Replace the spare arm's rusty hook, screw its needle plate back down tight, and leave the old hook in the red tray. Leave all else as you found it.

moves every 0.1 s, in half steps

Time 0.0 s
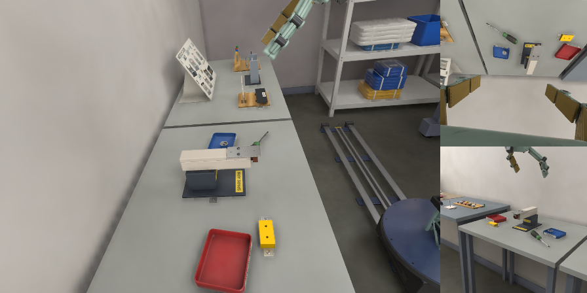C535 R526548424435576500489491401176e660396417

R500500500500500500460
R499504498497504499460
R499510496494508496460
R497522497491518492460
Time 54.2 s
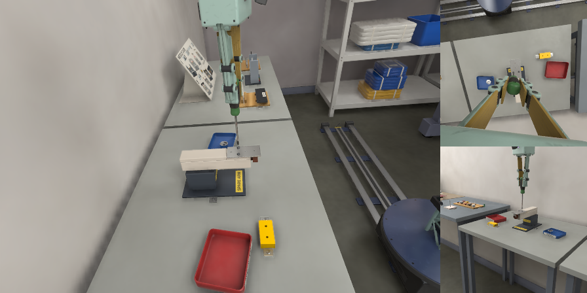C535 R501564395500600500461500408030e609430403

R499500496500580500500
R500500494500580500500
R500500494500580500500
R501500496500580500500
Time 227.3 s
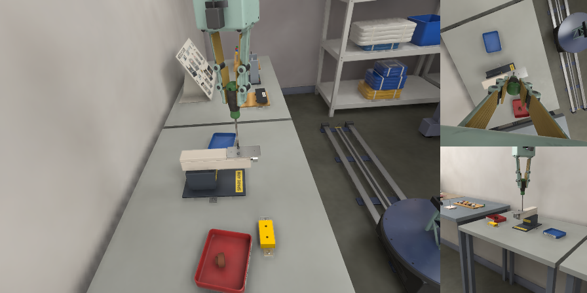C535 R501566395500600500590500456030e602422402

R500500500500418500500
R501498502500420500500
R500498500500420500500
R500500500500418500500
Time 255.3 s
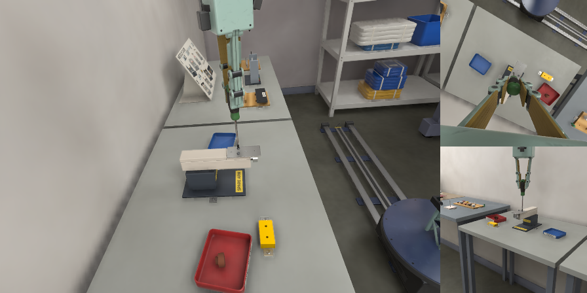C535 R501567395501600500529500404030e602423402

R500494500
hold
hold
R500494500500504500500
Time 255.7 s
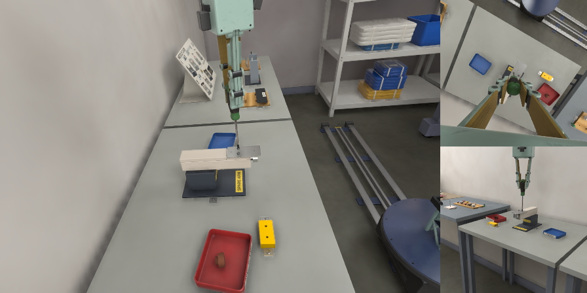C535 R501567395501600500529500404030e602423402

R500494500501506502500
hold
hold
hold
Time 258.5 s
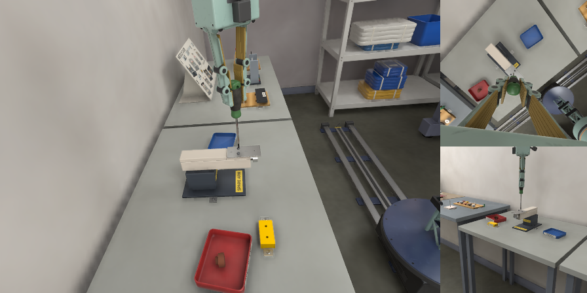C535 R501564393501600500576499565030e603421402

R501500496500420500500
R501498496500418500500
R499500496500420500500
R501500496498420501500
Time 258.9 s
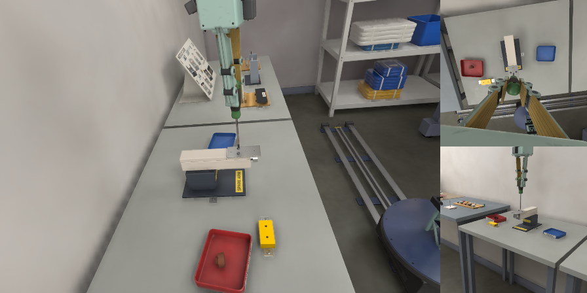C535 R501564392501600500533500595030e603422401

R501500496498420501500
R499498496500420500500
R499498496500418500500
R499500496500418500500
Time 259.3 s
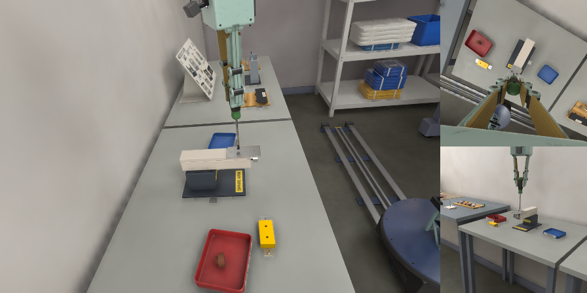C535 R501564391501600500473500596030e603422401

R499500496500418500500
R499500496498420501500
R501500496498420501500
R501500496498420501500
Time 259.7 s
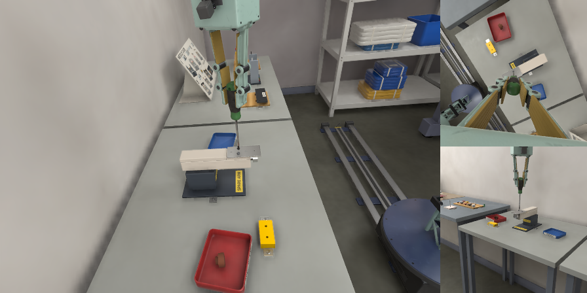C535 R501564390501600499418501557030e603422400

R498498494501420502500
R498500494500418500500
R501500496500418500500
R499500496500420500500
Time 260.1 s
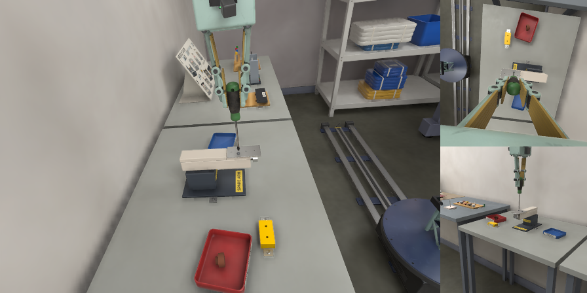C535 R501564389501600500400501507030e603422399

R499498496500420500500
R499500496500418500500
R499502498498418501500
R500500500498420501500
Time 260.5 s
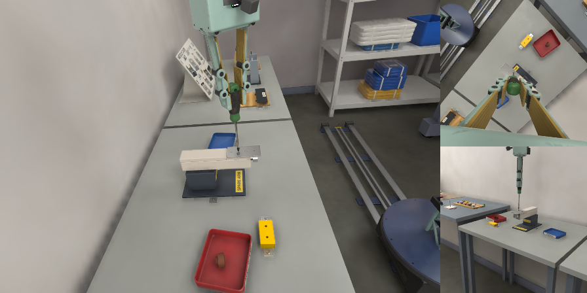C535 R500565388501600500418500442030e602422399

R500500500498420501500
R502500499500420500500
R502502499500418500500
R500502500500418500500
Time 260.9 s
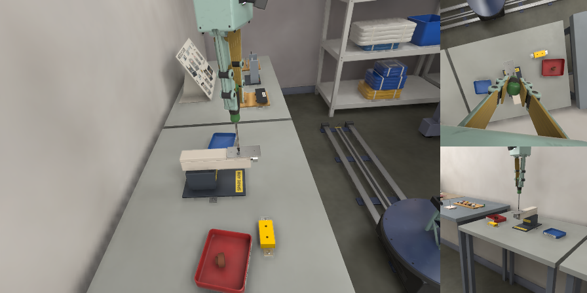C535 R501565388501600500466500406030e602422399

R500500500500438500500
R500500500500472500500
hold
R500500500500500500500
R500500500500498500500
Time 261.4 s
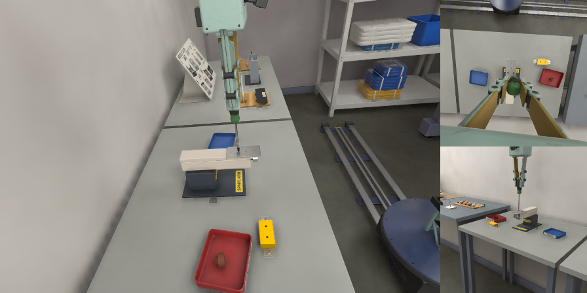C535 R501565388501600500486500401030e602422399

hold
hold
R500508500
R500516500499506503500
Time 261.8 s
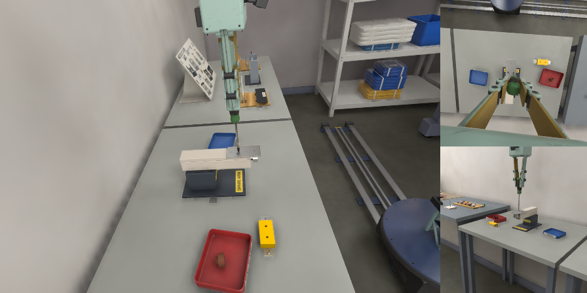C535 R501566388501600500487500401030e602423399

R498514501499534503500
R500508500500566500500
R497508499499580498500
R500508500500582500500
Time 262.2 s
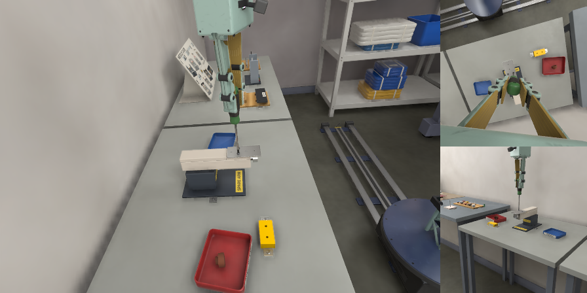C535 R500567388500600500449500414030e602423399

R500506500500584500500
R498506501500584500500
R498506501499584498500
R503506501500584500500
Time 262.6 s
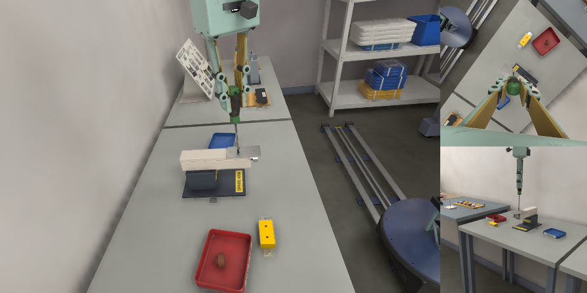C535 R500567389500600500409500459030e602423399

R502506499500582500500
R500506500500584500500
R500506500500584500500
R500506500500582500500
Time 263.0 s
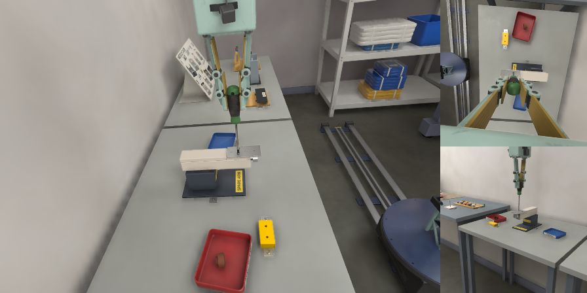C535 R501567389500600500402500520030e602422399

R500506500500582500500
R500506500499584498500
R500506500500584500500
R500506500500584500500
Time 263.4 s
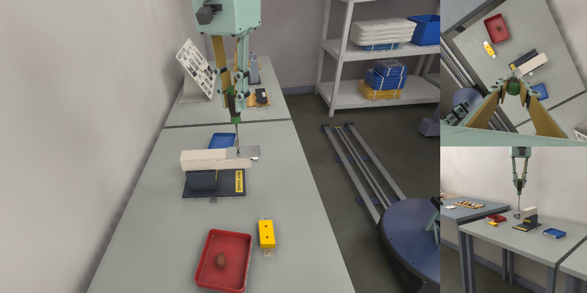C535 R501567389500600500432500573030e602422399

R500506500500582500500
R500506500499584498500
R500506500498584501500
R500506500500582500500
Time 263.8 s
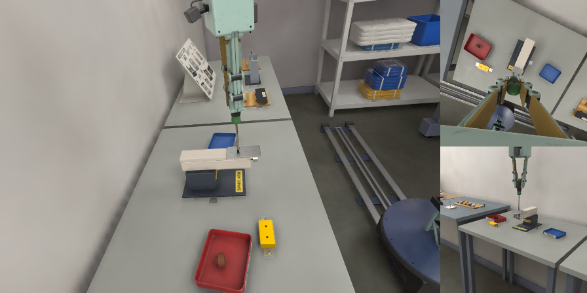C535 R501567389500600500487500599030e602422399

R499506498500582500500
R499506498500584500500
R500504500500584500500
R500504500497584499500
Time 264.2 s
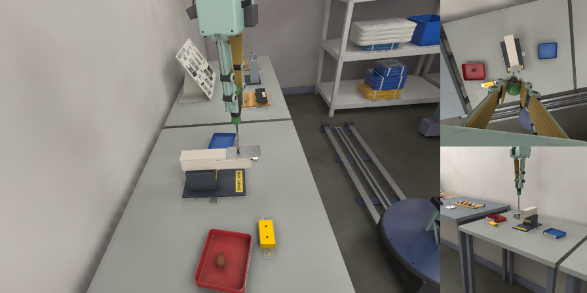C535 R501567388500600500547500588030e602422399

R500504500498584501500
R499504498500582500500
R497504499500582500500
R497504499499584498500
